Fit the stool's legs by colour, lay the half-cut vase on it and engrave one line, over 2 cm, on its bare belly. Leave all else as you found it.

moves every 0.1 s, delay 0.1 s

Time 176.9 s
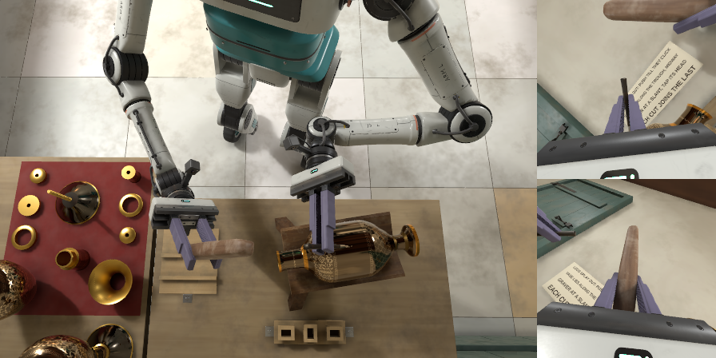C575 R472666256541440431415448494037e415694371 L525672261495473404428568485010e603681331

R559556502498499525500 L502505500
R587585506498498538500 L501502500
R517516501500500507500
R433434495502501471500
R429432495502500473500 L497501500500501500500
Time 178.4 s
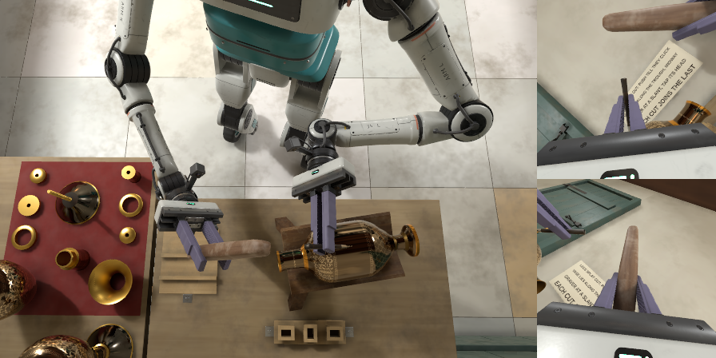C575 R487680256556450433429430494037e423694367 L525674261494472404429568485010e603681331

R431433494502501471500 L493494499
R429434495502501472500 L493494500
R472474500
hold
L501499500
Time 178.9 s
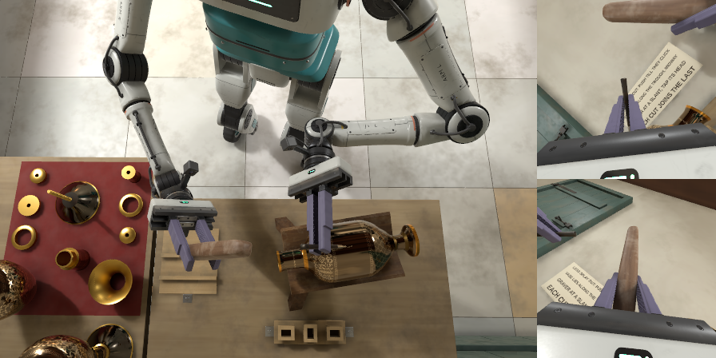C575 R471665255542440432415448494037e415694370 L524672261494472404428568485010e602682331

R500500500499500499500
hold
hold
R507500500 L506503501
R522509501499499505500 L511506502
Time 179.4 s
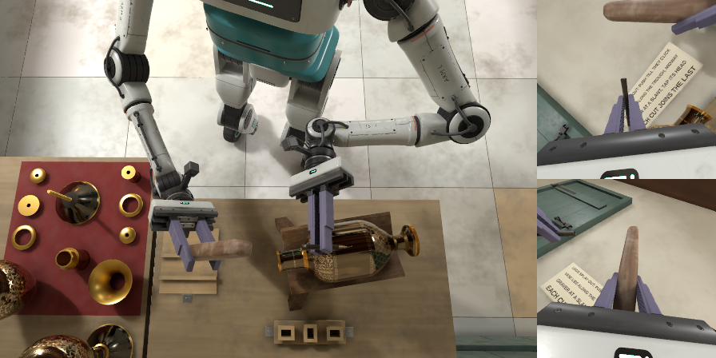C575 R472665255541439432415448494037e417694369 L524672261494472404428568485010e603681331

R567554504498499525500 L508505501
R591584506498499538500 L503502500
R517517501500500507500
R433435495502501472500
R428433495502500474500
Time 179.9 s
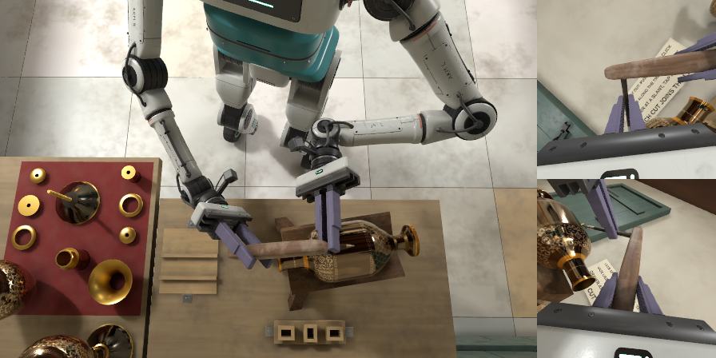C575 R493682256556450434430429495038e426695366 L527674261494472404429569484010e605680332

R479481500501499494500
R551548503499499522500
R587583506498499538500
R517517501499500507500
R432434495502500471500
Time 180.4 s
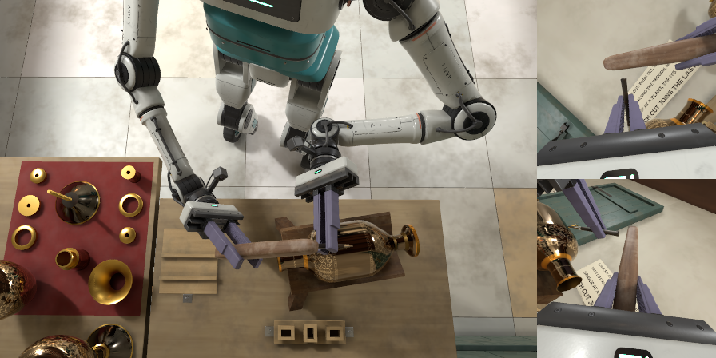C575 R495684256559453434434425495039e425694366 L527674261495472404429568484011e605680332

R428433495502500473500
R479481500501500493500
R552549503499499522500
R588584505498499538500 L500500500
R518516501499500506500 L497497499
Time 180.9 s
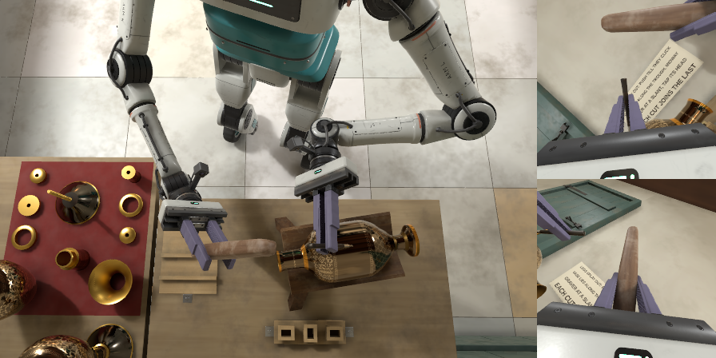C575 R490680256556450434430429494037e424694366 L527674261494472404429568485010e604680332

R432433495502501470500 L493494499
R429433495502500473500 L493494500
R472475499
R499497500500500499500
hold
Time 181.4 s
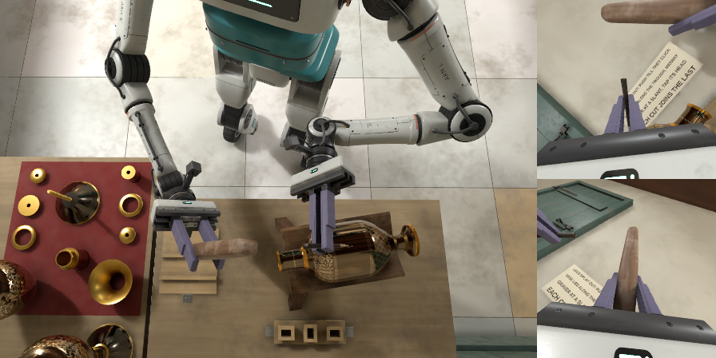C575 R474664255543439433415448493037e417694369 L525672261494473404428568485010e603681331

R500500500500500499500 L500499500499500500500
R499500500500500499500
R500500500
R501500500 L501500501
R504502500499500500500 L504503501e504495500
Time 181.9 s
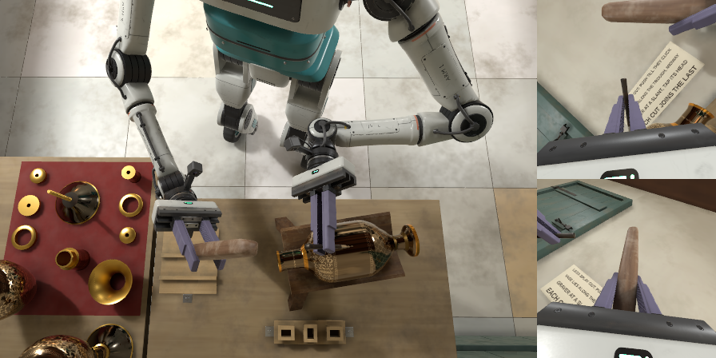C575 R474664255542439433415448494037e417694369 L525672261494472404428568484010e603681331

R516512501498499505500 L507506501
R561555504498499525500 L505504501499501500500
R588585506498499538500
R518517501500500507500 L501501499500500500500
R434434495502501472500
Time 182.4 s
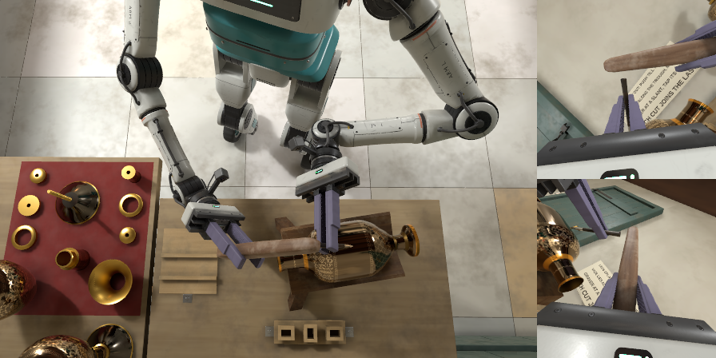C575 R496685256559451435434425496040e427694366 L528674261494471405429568484010e605679332

R428432495502500474500
R479481499500499494500
R552548503499499522500
R588583506498499538500 L501501500
R517517501500500507500
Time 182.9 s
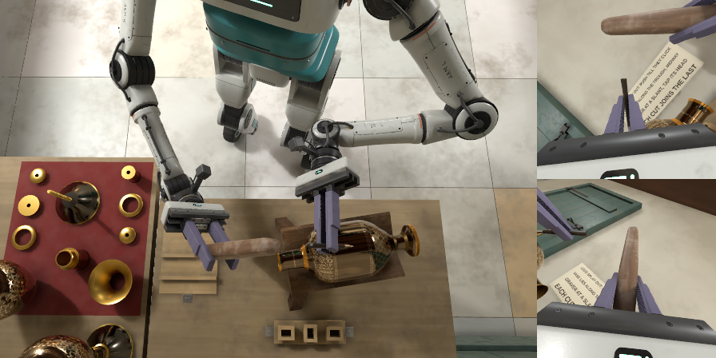C575 R491680256557449435430429494037e426693365 L527674261493471405429568484010e605679332

R431434495502501471500e473499507
R428433495502500472500
R480480499500499493500
R552549503499499522500
R588584506498499538500 L501500499
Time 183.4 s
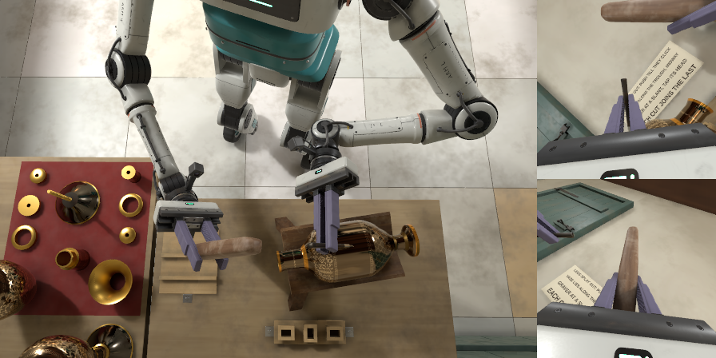C575 R479668255547440435418442494037e420693366 L527674262493471405429568484010e605679332

R517517501500501507500 L497497499
R431433494502501470500 L494494500
R429434495502500472500 L494494500
R473474500 L497497500
R498497500
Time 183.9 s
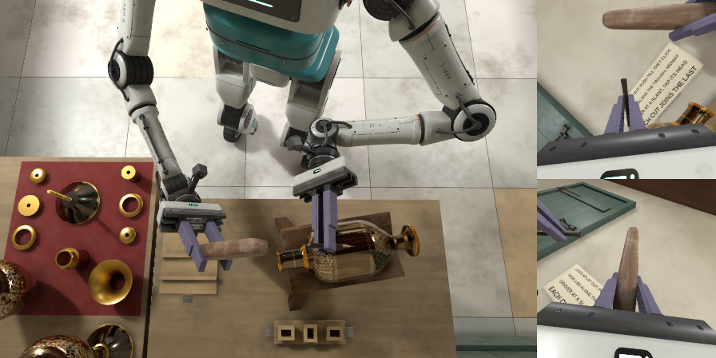C575 R474664255542438434415448494037e417693368 L525672261493471405428568484010e604680331

hold
R499499500500500499500
hold
R502500500 L501500500
R505502500499500501500 L504503501
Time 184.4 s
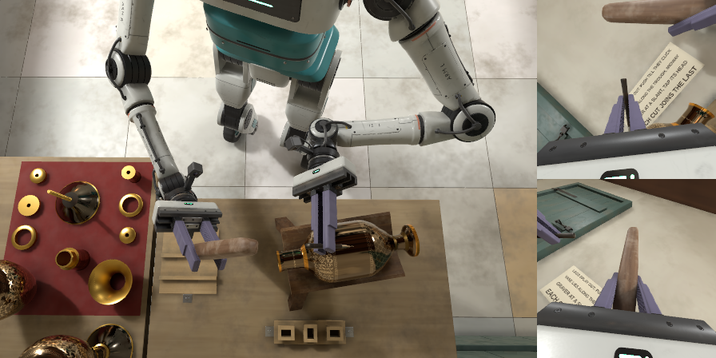C575 R474664255542438434415449494037e418693368 L525672261493471405428568484010e604680331

R516512501498500505500 L507506502499500500500
R561555503497499525500 L506505502
R589585505498500538500
R518516501500500507500 L501501499
R433435496503500472500
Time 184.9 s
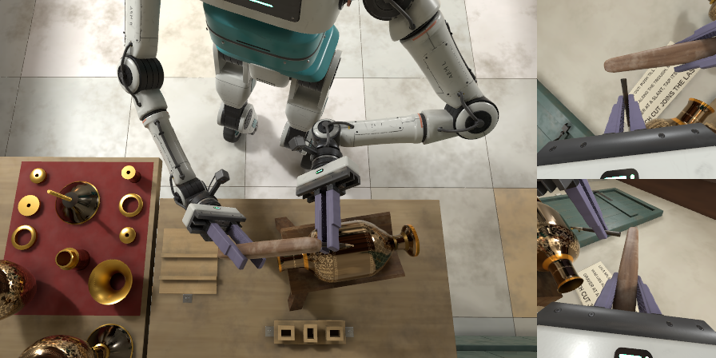C575 R497685256559451436434425496041e427693365 L528674262494470405429568483011e605679332

R428433495502500473500
R479481500500499493500
R552548503499500522500
R587583505498500537500
R518517501499500507500
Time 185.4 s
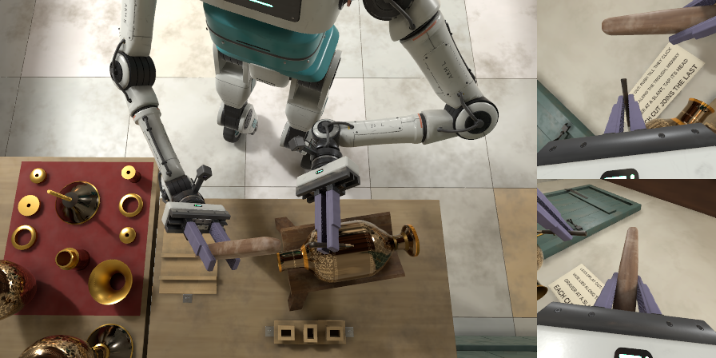C575 R491680256556448436429429495037e427693365 L527674262493470405429568484010e605679332

R432434495502500471500 L499501500500501500500
R428433495503499473500
R479481500501499494500 L499500500
R552549502499500523500
R588584504497500538500
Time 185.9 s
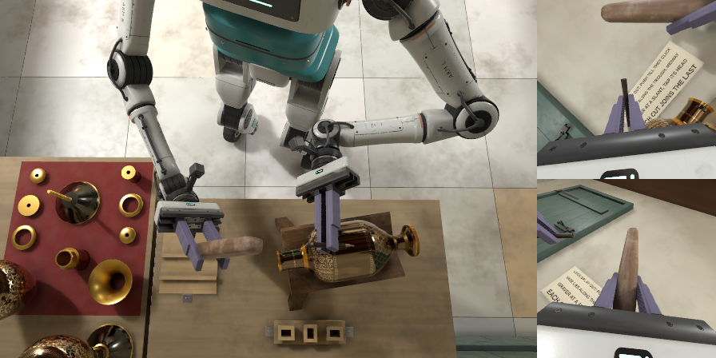C575 R479668255547440435418442494037e421693366 L527674262493470405429568484010e605679332

R518516501499500507500 L497497499
R432433496503500470500 L493494500
R429434496503500472500
R472474500 L498497500
R498497500499500499500
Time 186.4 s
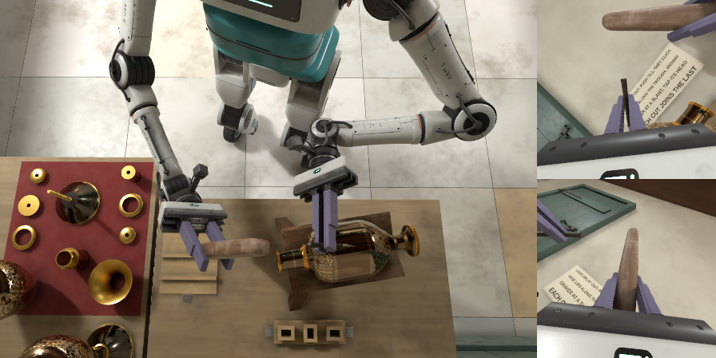C575 R475664255543438435415448494037e418693368 L525672262493470405429568484010e604680331

hold
hold
hold
R504501500499499500500 L504503501
R516512500498499505500 L507506501499500500500
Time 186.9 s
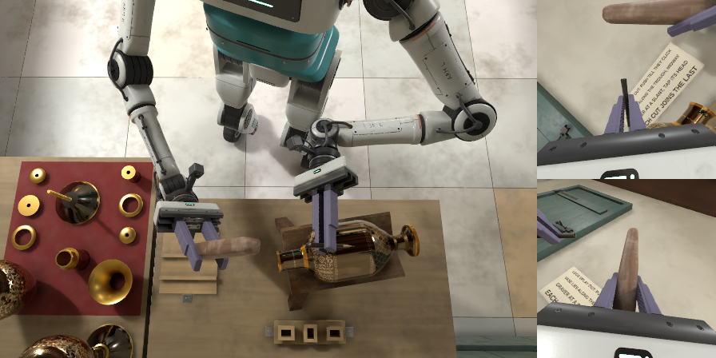C575 R475664255543437436415448494037e419693367 L526672261493470405428568484010e605679332

R562556503497499525500 L506505501
R590585505497500538500
R518516501500501507500
R433435496503500472500e468499509
R427433495502499474500e465496507
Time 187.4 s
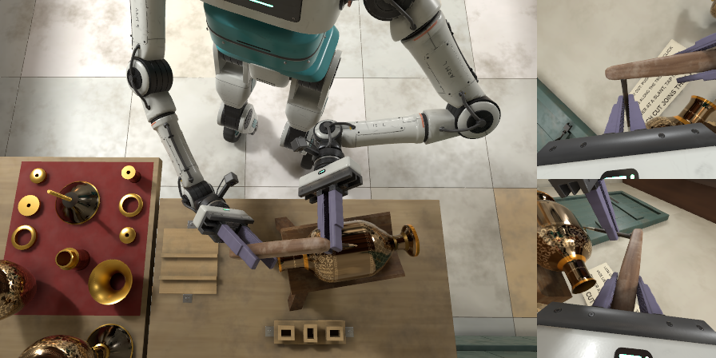C575 R490677256553443437425434496038e424693365 L528674262493469405429568483010e606679333

R479480499500498494500e488497501
R553548503499499523500e517500492
R588583505498500538500e535500487
R517517501500501506500e509501498
R432434496503500470500e472500509
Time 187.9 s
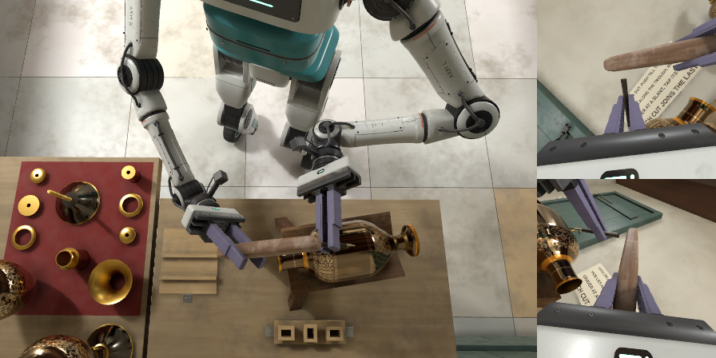C575 R497684256561450438434425496040e428692364 L528674262494469405429568483011e606679333

R428433496502500471500e469499509
R479480499500500493500e490499502
R552549502498500522500
R588583505497500537500 L501500499
R518517501500500507500 L497497499
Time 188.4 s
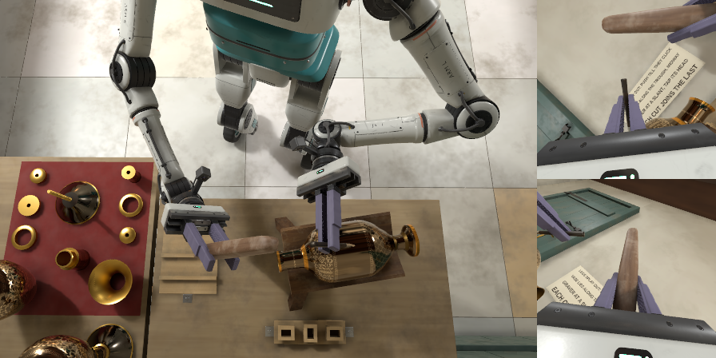C575 R491679256557446438429430496038e428692363 L527674262493469405429568483010e606679332

R431433495503500471500 L494494500
R428434496503500472500 L493494500
R472474500
hold
R501499499499500499500
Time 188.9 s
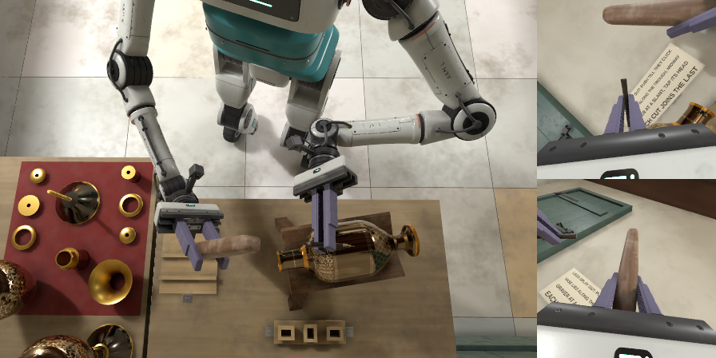C575 R476664255544436437415448494038e419692366 L526672262493470405429568483010e604680332

hold
hold
R502500500 L504503501
R512509500499499504500 L506506501
R559554502498500524500
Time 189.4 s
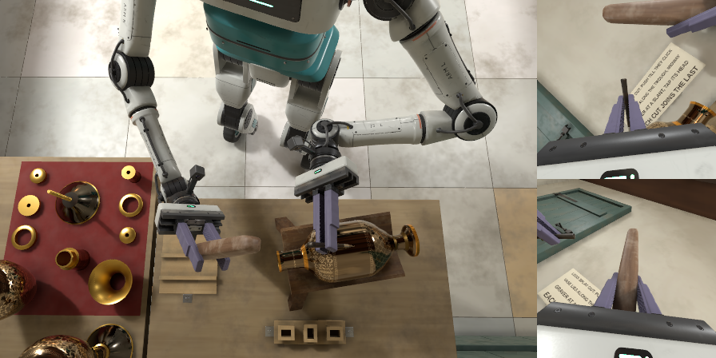C575 R476664255544435437415448495038e421692365 L527673262493470405429568483010e605679332

R588584504497501538500 L502501500
R518517501500500507500
R432434496503499471500
R430435496503499474500
R484485500501499496500
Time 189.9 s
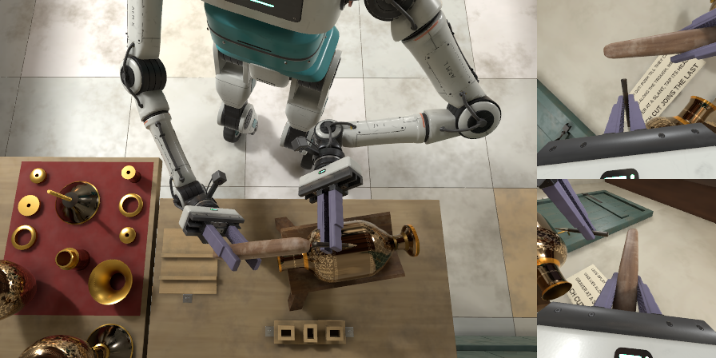C575 R479666255545436438416446495038e421692365 L528674262493469405429568483010e606679333

R556552502498500524500
R589585504497501538500
R518516501500501507500
R433434497503499472500
R426432496502499473500
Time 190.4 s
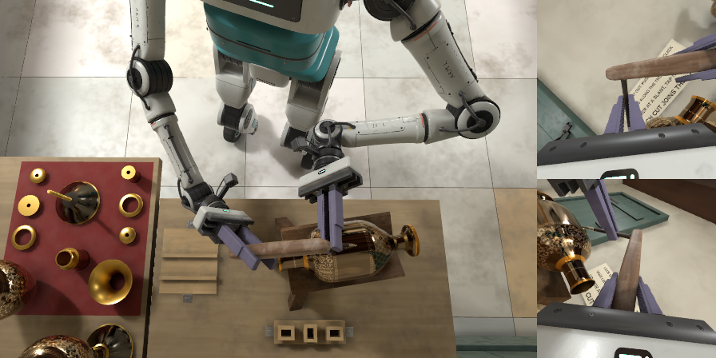C575 R496681256558447438430428496038e429692363 L529674262494469405429568483011e606679333

R476479499500499493500
R551547502499500522500
R587582504497501537500
R518516501499500506500 L497497499
R431433496503499471500e471501508 L494494500
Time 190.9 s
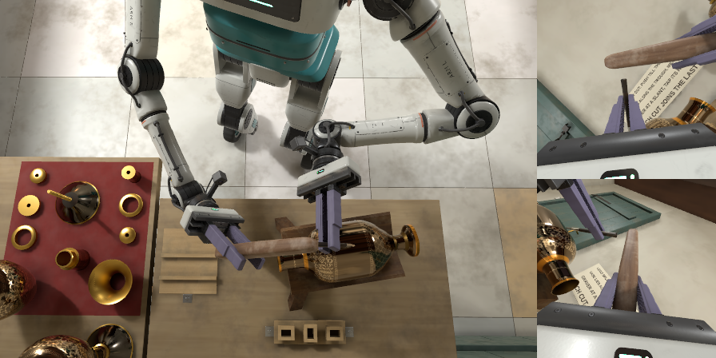C575 R497683256561449439434425496039e428692363 L528674262494470405429568483011e605679332

R428434496503499472500e469499509 L493494500
R472474500e488499503
R499497500500500498500
L501500500
hold
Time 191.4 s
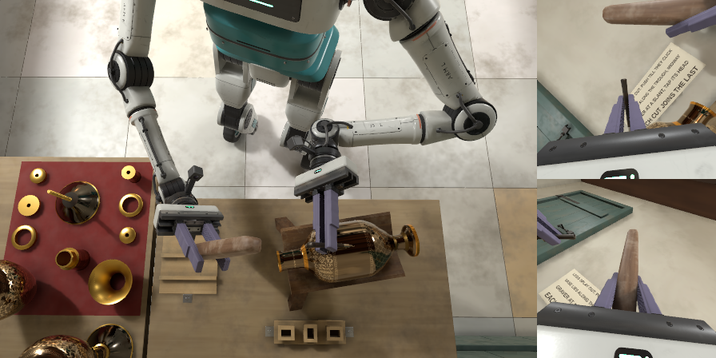C575 R476663255544435438415448494038e420692366 L526672261493470405428568483010e604680332

hold
R504502500499500501500 L503504500499500500500
R517512501498500505500 L506506501
R563556503498500525500 L505504501
R590585505497501538500
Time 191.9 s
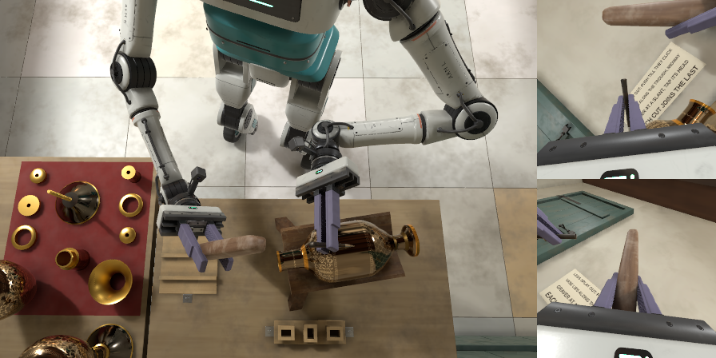C575 R479666255546436439416445495038e422691365 L527673262493469405429568483010e605679332

R518516500499501507500
R434435496503499472500e466499508
R428433496503498473500
R478480500500499494500
R552549502498500523500
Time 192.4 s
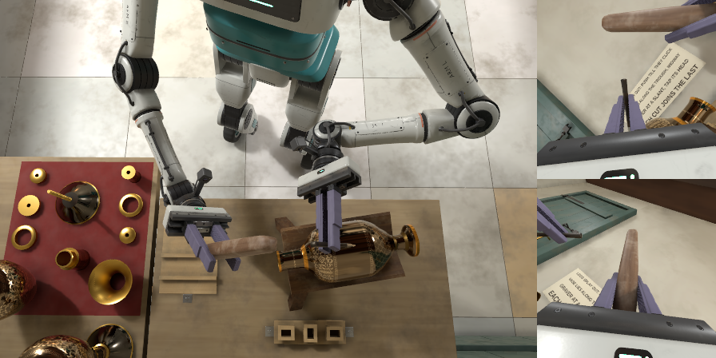C575 R478665255545435439416447494038e422691364 L527674262493469405429568483010e606679333

R588584504497501537500
R518516501500501506500
R433433496503499471500
R427433496503499474500
R478481500501499494500
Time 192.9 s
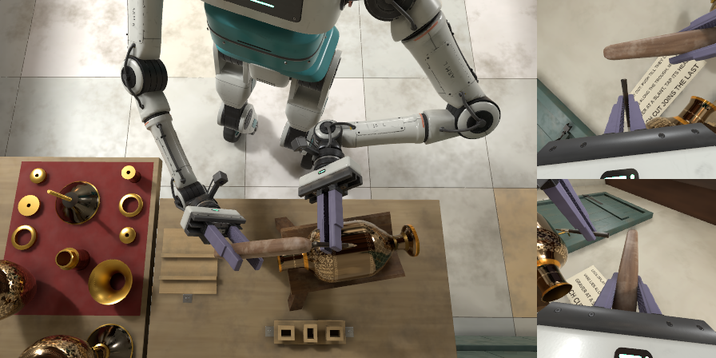C575 R480666255546435439416445495038e421691365 L528674262493469405429568483010e606679333

R553549502499500522500
R589583504497501537500
R518516501499501507500 L497497499
R431433496503499471500 L493494500
R428434496503499473500 L493494500
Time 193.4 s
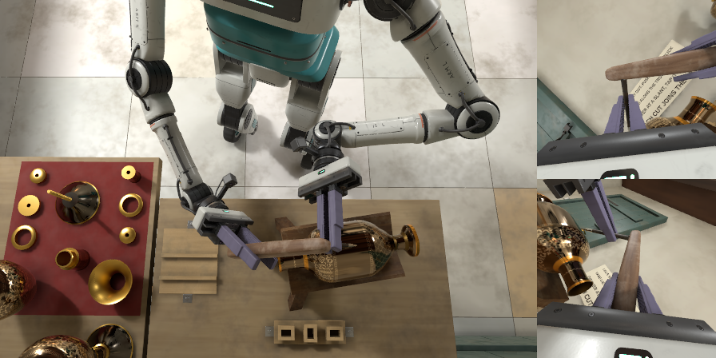C575 R495680256558446440430429496038e429691362 L528673262493469405429568483011e605679332

R472475500501499490500
R499497500
L501500500500501500500
hold
hold
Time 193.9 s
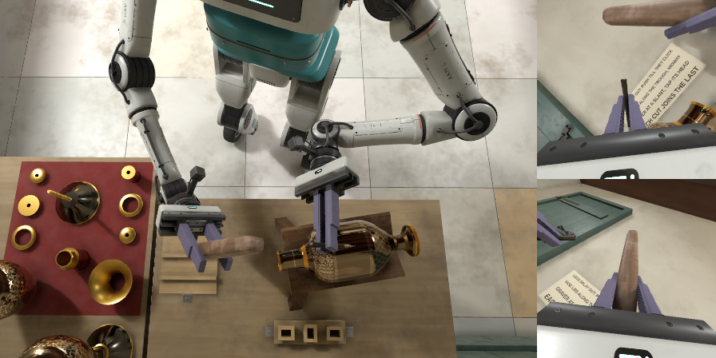C575 R477663255545435439415448494038e420691365 L526672262492469405428568483010e605679332

R505501500498500500500 L504503501
R517511500497499505500 L507506501499500500500
R562555502497500525500 L506505501
R589585505497502538500
R519517501500501506500
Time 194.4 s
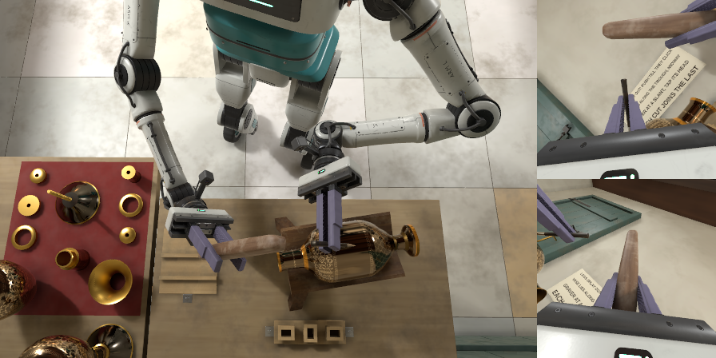C575 R494679256560445442430428496038e432690361 L528673262492468406429568483010e606679333

R434435496503498472500
R428433495503498473500
R479481500501499493500
R553549502498501523500
R588584504497501538500
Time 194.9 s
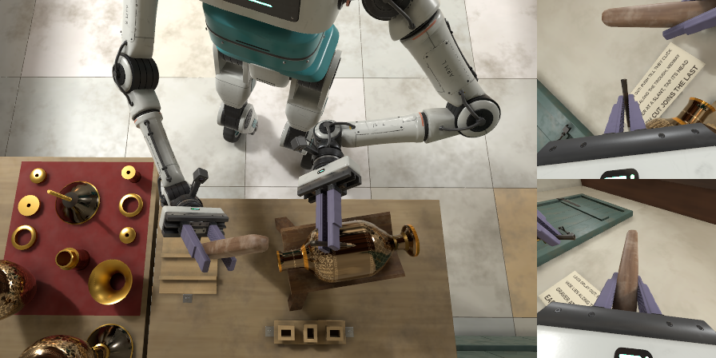C575 R482667255549436440418442495038e427690362 L528673262492468406429568483010e606679333

R518517501500500507500
R432433496503499471500e466500508
R427433496502499472500
R479481500500499493500
R553549502499501522500
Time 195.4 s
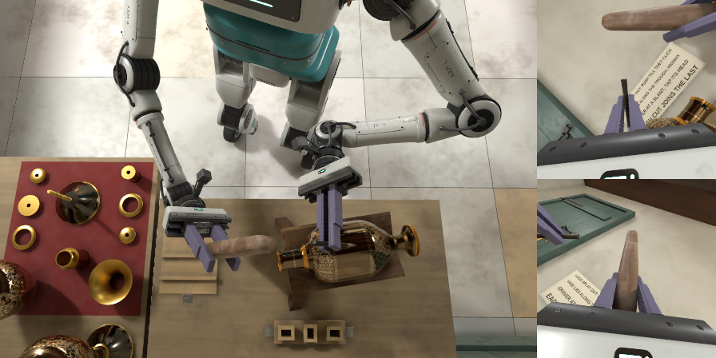C575 R478663255545433441415448495038e423690363 L527674262492468406429568483011e606679333

R588583504497501538500 L501500499
R518517501499500507500 L498497499
R432433495503499471500 L494494499
R429434496503499473500 L493494500
R472474500501499490500 L497497501
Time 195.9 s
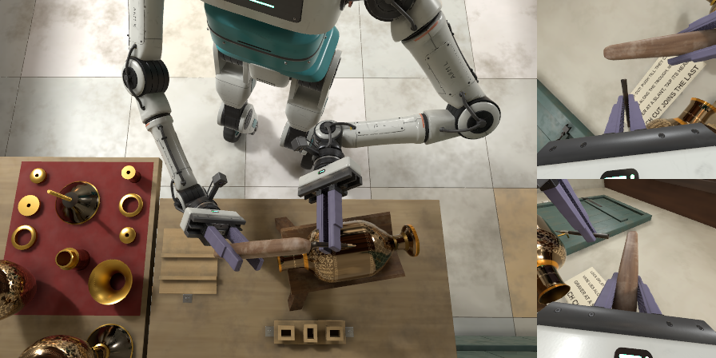C575 R480665255546434441416446495038e422690364 L526672262492468406428568483010e605679332

R498497500
hold
hold
R500500500
L501501500
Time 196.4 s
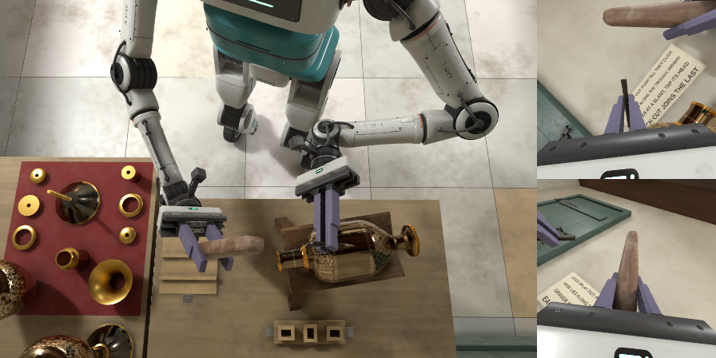C575 R477663255544433440415448494038e422691364 L526672262492468406428568483010e605679332

R505501500498499501500 L504503500
R516512500497499505500 L507506501
R562556502497500525500 L506505501
R590586505498502538500
R518517501500501507500 L501501499
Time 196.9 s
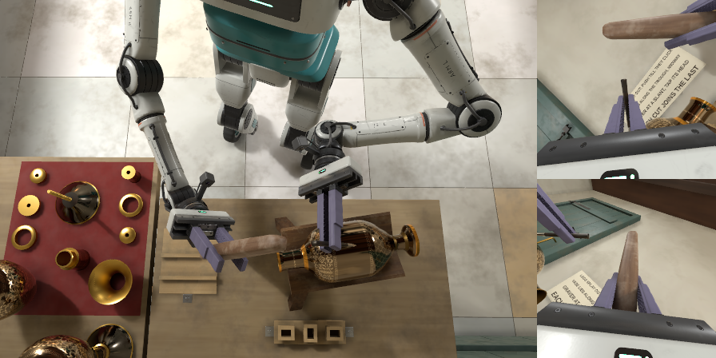C575 R495679256560444444430429496038e434689359 L528673262492468406429568483010e607679333

R433435496503498472500
R428433495502498473500
R479481499500499494500
R553548502499501522500
R587583505497502537500
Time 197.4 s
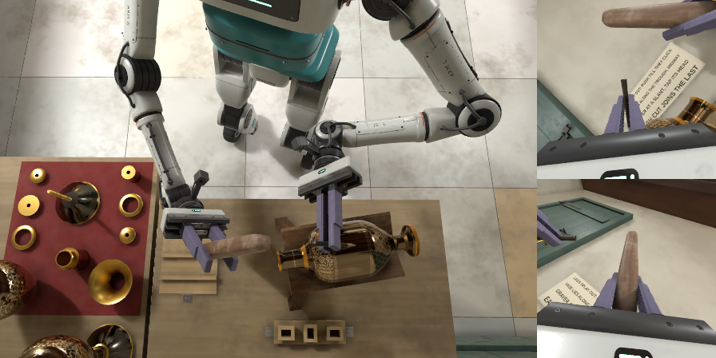C575 R483667255550435443419442495038e428689361 L528673262492468406429568483011e607679333

R518517502499500507500
R432434495503498472500e464499507
R427433495503498473500
R479481499501499494500
R553549502499501522500
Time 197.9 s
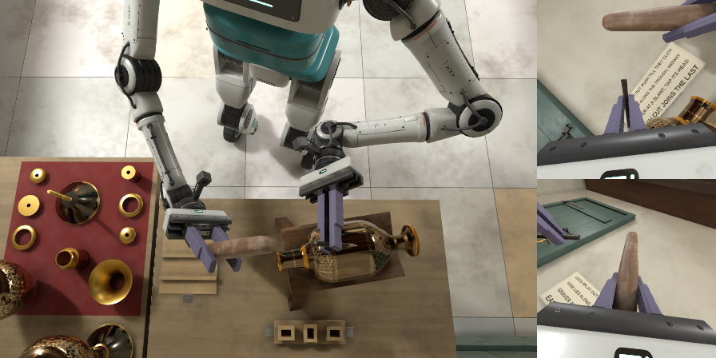C575 R479663255546432443415447494038e424689362 L528673262492468406429568483011e606679333

R588584505497502537500 L501500500
R518517501499501507500 L497497499
R431433495503499471500 L493494500
R428434496503498473500 L493494500
R472474500
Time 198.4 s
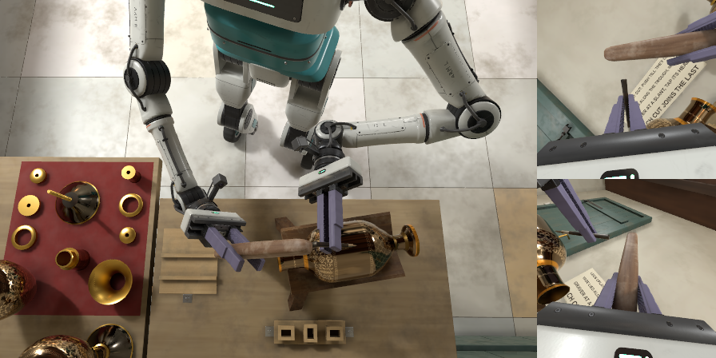C575 R480664255547433442416445495038e423689362 L527672262492468406428568483010e605679332

R499497500500499499500
hold
hold
R500500500500501499500
hold
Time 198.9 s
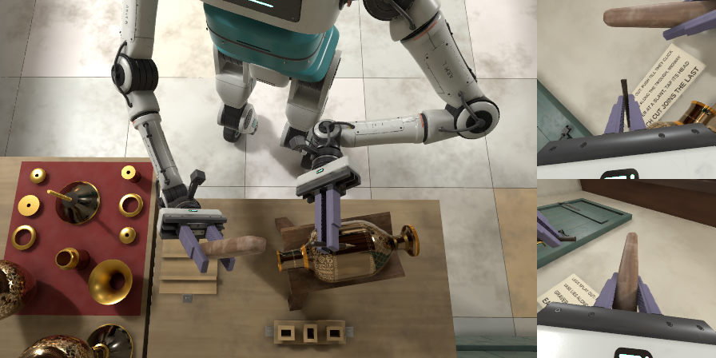C575 R478662255546432443415448494038e423689362 L527672262492468406429568483010e605679332

hold
R500497500498499499500 L503503501
R509505500497498502500 L506506501
R557551502497500523500 L505504500499500500500
R588584505497502537500
